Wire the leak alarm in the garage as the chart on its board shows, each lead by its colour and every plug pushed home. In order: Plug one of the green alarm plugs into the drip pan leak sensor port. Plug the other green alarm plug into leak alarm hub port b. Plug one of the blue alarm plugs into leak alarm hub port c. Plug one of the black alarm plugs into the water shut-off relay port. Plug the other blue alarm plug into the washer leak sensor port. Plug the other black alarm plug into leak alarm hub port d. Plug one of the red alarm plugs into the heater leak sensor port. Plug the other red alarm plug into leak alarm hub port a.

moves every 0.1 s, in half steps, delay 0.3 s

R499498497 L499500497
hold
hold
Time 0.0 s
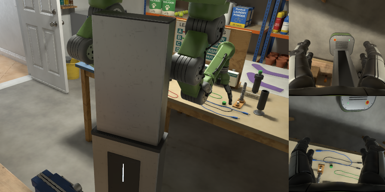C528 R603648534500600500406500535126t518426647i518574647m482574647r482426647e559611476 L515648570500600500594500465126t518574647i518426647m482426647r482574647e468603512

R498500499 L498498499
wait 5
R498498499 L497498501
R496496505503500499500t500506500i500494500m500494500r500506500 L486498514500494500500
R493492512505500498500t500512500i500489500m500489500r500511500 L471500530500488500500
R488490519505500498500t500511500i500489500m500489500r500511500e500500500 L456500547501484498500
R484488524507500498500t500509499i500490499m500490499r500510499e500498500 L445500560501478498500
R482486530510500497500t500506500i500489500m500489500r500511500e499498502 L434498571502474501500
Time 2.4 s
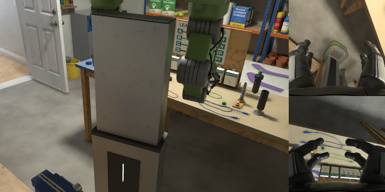C528 R592638557508597521407500536046t518464638i518525631m482525631r482475631e560612480 L466648619500600499595500530126t518574647i518426647m482426647r482574647e467600543

R484484530510500495500t500505500 L404498444501470503500
R483484532512500496500t500507500 L404498442499472502500
R483484534511500498500t500504499i500497499m500497499r500503499 L404500444499472502500
R483484534510500497500t500507496i500490495m500490495r500510495 L406500445499470502500
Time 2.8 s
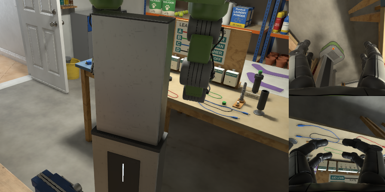C528 R588634565511595528407501536029t518474631i518519631m482519631r482481631e561614483 L444648613501600500585499553126t518574647i518426647m482426647r482574647e460601540

R483484534510500495500t500503500i500501500m500501500r500499500 L406500445499470502500
R482484531510498495500i500503501m500503501r500497501 L404500444499472502500
R482484531510498497500 L404498442497472501500
R483484532511500498500i500502501m500502501r500498501 L404498442497470501500
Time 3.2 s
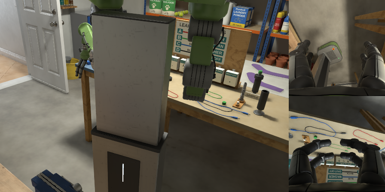C528 R584631573514593535407500536015t518482629i518513628m482513628r482487628e561615487 L423648601501600501571499570126t518574647i518426647m482426647r482574647e456602533

R484484530512500496500 L407498445499472502500
R486486527510500497500 L421498450499476502500
R488488521507500498500 L437498459499480502500
R494492515505500498500 L451498471499484502500
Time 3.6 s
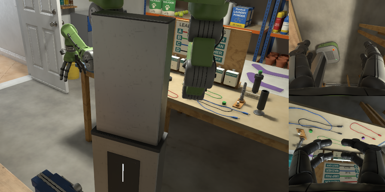C528 R580628581516589542407500536020t518482631i518518630m482518630r482482630e561615491 L402648589501600500554499584126t518574647i518426647m482426647r482574647e450601531

R496494509 L467498479499490502500
R499496504503500499500 L485498488
hold
hold
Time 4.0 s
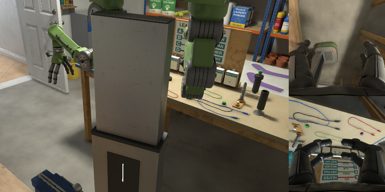C528 R578626585518587546407500536020t518482631i518518630m482518630r482482630e560616494 L389648582500600500542500591126t518574647i518426647m482426647r482574647e445601530

hold
L501498498
R502498494
L501496496
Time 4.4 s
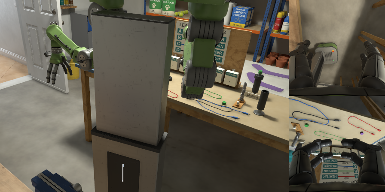C528 R577625586518587547407501536020t518482631i518518630m482518630r482482630e560616494 L388648581500600500541500591126t518574647i518426647m482426647r482574647e444601530

hold
hold
hold
B502501499
B507505497
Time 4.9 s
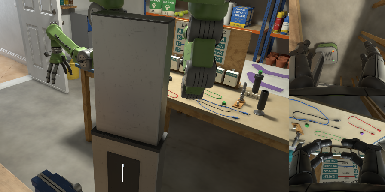C528 R577625585518587547407501536020t518482631i518518630m482518630r482482630e560616494 L388648581500600500541500591126t518574647i518426647m482426647r482574647e444601530

B514511493
B522518489
B530523485
B536528482
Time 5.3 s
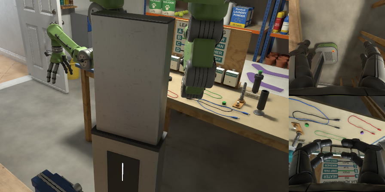C528 R578625586518586547407500536020t518482631i518518630m482518630r482482630e560616495 L388647583500600500542500591126t518574647i518426647m482426647r482574647e444601532

B542532479
B546535477
B550538475
B553540474
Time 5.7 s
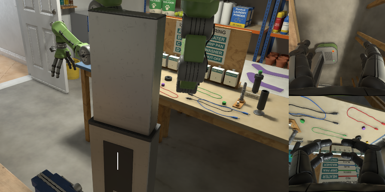C528 R578625600521586546409500541020t518482631i518518630m482518630r482482630e556616507 L389647605500600500546500589126t518574647i518426647m482426647r482574647e442601549

B554541473
B555541473
B554541473
B553540474
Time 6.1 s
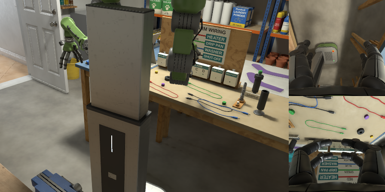C528 R580625621524587544412501547020t518482631i518518630m482518630r482482630e551616529 L391648641500600500553500585126t518574647i518426647m482426647r482574647e440601579

B550538475
B546535477
B541532479
B535527483
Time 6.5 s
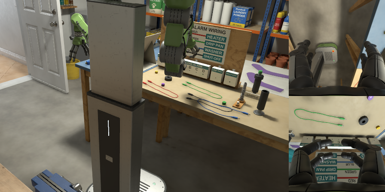C528 R584625643528587542416501554020t518482631i518518630m482518630r482482630e548616554 L397648678500600500559500581126t518574647i518426647m482426647r482574647e441601612

B528522486
B522517489
B514511493
B506505497
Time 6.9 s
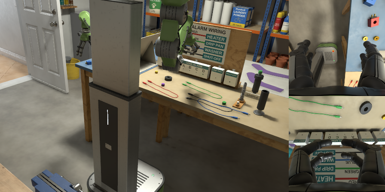C528 R587625659530587540419501559020t518482631i518518630m482518630r482482630e546616572 L404648705500600500564500577126t518574647i518426647m482426647r482574647e444601638

hold
hold
hold
hold
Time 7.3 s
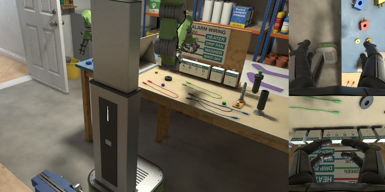C528 R589625663531587539421501561020t518482631i518518630m482518630r482482630e546616579 L406648713500600500565500576126t518574647i518426647m482426647r482574647e445601647

hold
R500504500 L500504500
R501514498e500514500 L501512498e500514500
R500528494e500530500 L500528496e500530500
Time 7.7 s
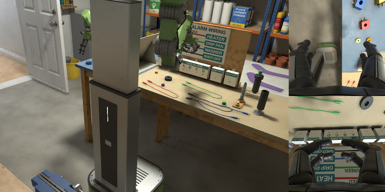C528 R589625662531587540421500561020t518482631i518518630m482518630r482482630e546616580 L406647712500600500565500576126t518574647i518426647m482426647r482574647e445601647

R500540494e500540500 L500538494e500540500
R500538496e500540500 L500536496e500540500
R501530498e501534503 L501528498e499532502
hold
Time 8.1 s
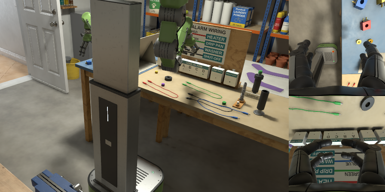C528 R589630663531587539420501561020t518482631i518518630m482518630r482482630e546619580 L406652712500600500565500576126t518574647i518426647m482426647r482574647e445604647

hold
hold
hold
hold
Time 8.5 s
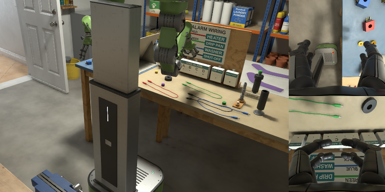C528 R589635663531587539421500561020t518482631i518518630m482518630r482482630e546626580 L406657712500600500565500576126t518574647i518426647m482426647r482574647e445610648

R501512496494490500500
R501526496488478498500 L501500498
R502540494480466497500
R503548493476458495500
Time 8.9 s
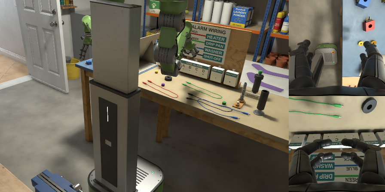C528 R589635663530587539420501560020t518482631i518518630m482518630r482482630e546625580 L406657712500600500565500576126t518574647i518426647m482426647r482574647e445610647

R505554493472452494500
R505562491470446495500
R505564491471442497500
R503564493473442498500
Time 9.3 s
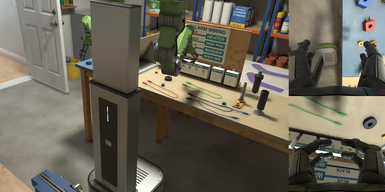C528 R589645662523592532407511535020t518482631i518518630m482518630r482482630e547625580 L406657712500600500565500576126t518574647i518426647m482426647r482574647e445610647

R503564493474442501500
R505564493475442503500
R505564491477440504500
R505562491479442505500
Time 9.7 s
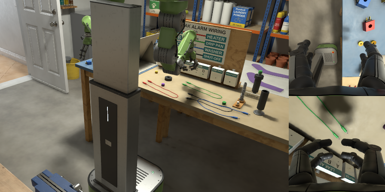C528 R590659660514597519402516490020t518482631i518518630m482518630r482482630e549624583 L406657712500600500565500576126t518574647i518426647m482426647r482574647e445610647

R503552493484448507500
R502544494486458508500
R502532494492470505500
R501520496495480502500
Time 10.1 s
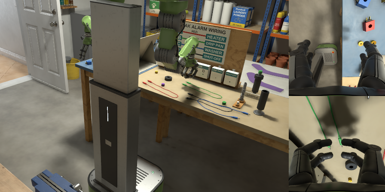C528 R590673659505600506415507447020t518482631i518518630m482518630r482482630e552623587 L406657712500600500565500576126t518574647i518426647m482426647r482574647e445610647

R501510496497488501500
hold
hold
hold
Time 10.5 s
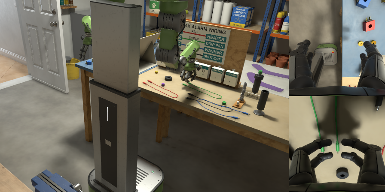C528 R591680658500600500428500431020t518482631i518518630m482518630r482482630e554622590 L406657712500600500565500576126t518574647i518426647m482426647r482574647e445610647

R497514497
R498528495502502501500
R498538495
R499540497
R499532497
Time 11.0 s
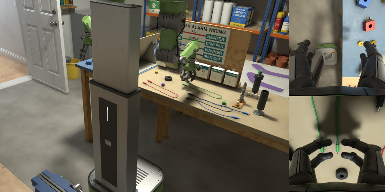C528 R590681658500600500429500430020t518482631i518518630m482518630r482482630e554623590 L406657712500600500565500576126t518574647i518426647m482426647r482574647e445610647

R501520496
R500512496
R499508497
hold
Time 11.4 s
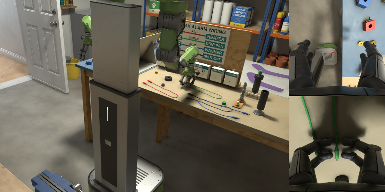C528 R590689658500600500428500430020t518482631i518518630m482518630r482482630e554625590 L406657712500600500565500576126t518574647i518426647m482426647r482574647e445610647

hold
hold
R499502497500498500500t500503500i500498500m500498500r500502500
Rt500505500i500496500m500495500r500505500
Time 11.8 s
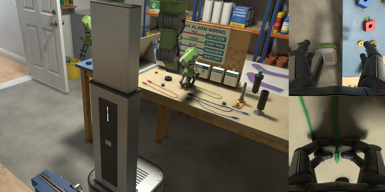C528 R590690658500600501428500430019t518483630i518518630m482518630r482482630e554626590 L406657712500600500565500576126t518574647i518426647m482426647r482574647e445610647

hold
Rt500503500i500496500m500496500r500505500
Rt500503501i500496501m500496501r500504501
Ri500496501m500498501r500500501
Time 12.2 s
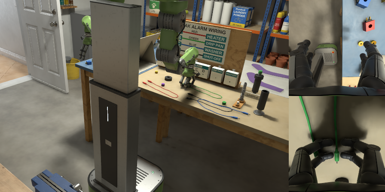C528 R590690658500600501429501430013t518486630i518515630m482515630r482485630e554626590 L406657712500600500565500576126t518574647i518426647m482426647r482574647e445610647

Rt500503500i500496500m500501500r500499500
Rt500504500i500495500
R501502496t500504500i500495500
Rt500503500i500495500
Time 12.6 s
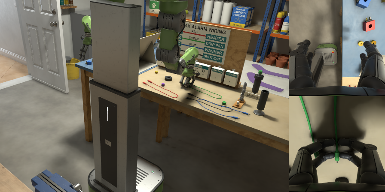C528 R590690658500600501429501430005t518490631i518511631m482512631r482487631e554626590 L406657712500600500565500576126t518574647i518426647m482426647r482574647e445610647

Rt500504500i500495500
Ri500494500
Rt500503497i500494496m500494497r500506497
Rt500510492i500483488m500484491r500516491
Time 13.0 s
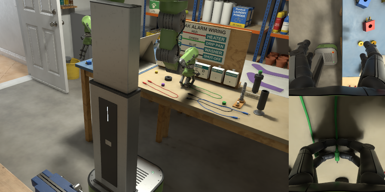C528 R590690658500600501429501430000t518493631i518508631m482514630r482487631e554626590 L406657712500600500565500576126t518574647i518426647m482426647r482574647e445610647

R500498496t500516487i500476480m500476484r500524484
R500486496t500517486i500475479m500476483r500524483
R501470498i500475480m500477484
R501462498t500517487
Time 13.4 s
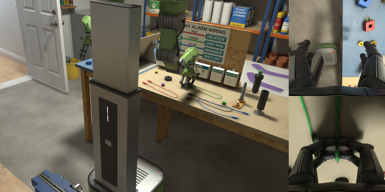C528 R590690658500600500429500430000t518493631i518506630m482511629r482489629e554626590 L406657712500600500565500576126t518574647i518426647m482426647r482574647e445610647

R501472498
hold
hold
hold
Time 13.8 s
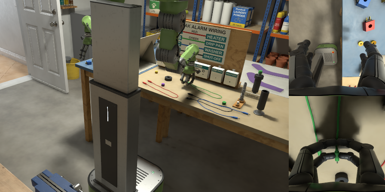C528 R590684658500600501429501430000t518494631i518506630m482510629r482489629e553624589 L406657712500600500565500576126t518574647i518426647m482426647r482574647e445610647

R506476496497510501500
R514452492497524501500
R530442490500542500500m500476483r500524483
R542448486500556500500
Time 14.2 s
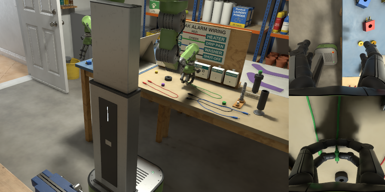C528 R590684658500600500428500430000t518494631i518506630m482510629r482489629e554624590 L406657712500600500565500576126t518574647i518426647m482426647r482574647e445610647

R549462484500562500500i500474479
R554478482498564499500t500517486
R556488483497564501500
R556494483499564502500
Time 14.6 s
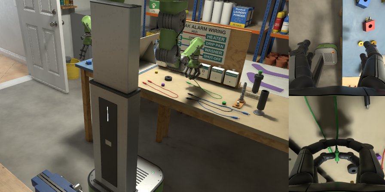C528 R597672656500600500409500459000t518494631i518506630m482510629r482489629e556621591 L406657712500600500565500576126t518574647i518426647m482426647r482574647e445610647

R554500482500564500500
R554504482501564498500
R560508484501562498500
R564512488501560498500
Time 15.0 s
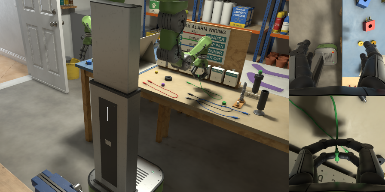C528 R609670652499600499400499506000t518494631i518506630m482510629r482489629e562620593 L406657712500600500565500576126t518574647i518426647m482426647r482574647e445610647

R566516502500548500500
R561518513500532500500
R551516517501516498500
R538512519501506498500
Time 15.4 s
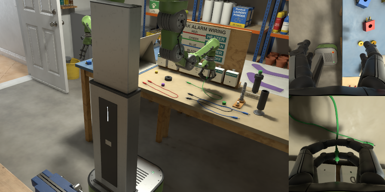C528 R622673650499600500413499550000t518494631i518506631m482510629r482489629e569620594 L406657712500600500565500576126t518574647i518426647m482426647r482574647e445610647

R525508514
R514504508
hold
R500498500
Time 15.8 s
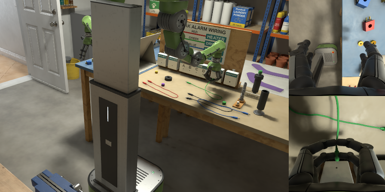C528 R633676654498600499420499559000t518494631i518506631m482510629r482489629e577616600 L406657712500600500565500576126t518574647i518426647m482426647r482574647e445610647

hold
hold
R501500498
R504500501
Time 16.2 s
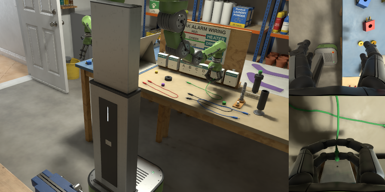C528 R634677655499600500419499559000t518494631i518506631m482510629r482489629e579615601 L406657712500600500565500576126t518574647i518426647m482426647r482574647e445610647

R504498506501500498500
R505498508501502498500
R506498507
R507498505
R505498504
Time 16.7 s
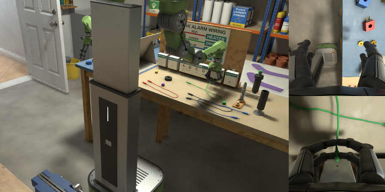C528 R634677656500600500419500559000t518494631i518506631m482510629r482489629e579614602 L406657712500600500565500576126t518574647i518426647m482426647r482574647e445610647

R506496507
R506496507
R506496507
R508496507
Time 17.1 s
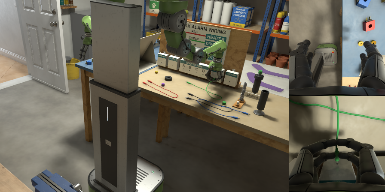C528 R636677658500600500420500560000t518494631i518506631m482510629r482489629e581613604 L406657712500600500565500576126t518574647i518426647m482426647r482574647e445610647

R509494510
R509494510
R510494512
R512494513
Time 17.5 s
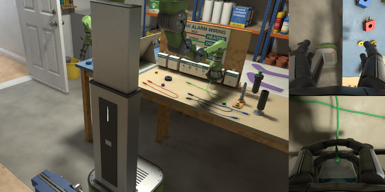C528 R637677659500600500420500560000t518494631i518506631m482510629r482489629e582611605 L406657712500600500565500576126t518574647i518426647m482426647r482574647e445610647

R513494516
R512496513
hold
hold
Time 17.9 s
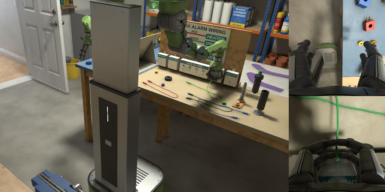C528 R638676661500600500420500560000t518494631i518506631m482510629r482489629e584609607 L406657712500600500565500576126t518574647i518426647m482426647r482574647e445610647

R507494505
R504496501
R501496498
R498496495
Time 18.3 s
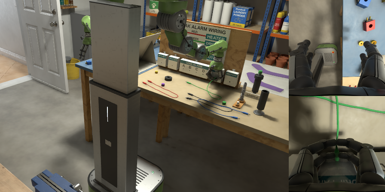C528 R638677661500600500420500560000t518494631i518506631m482510629r482489629e584608608 L405657712500600500565500576126t518574647i518426647m482426647r482574647e445610647

hold
hold
Rt501517487i500475480m500477484r500524483
Rt500510491i500483487m500484489r500517489
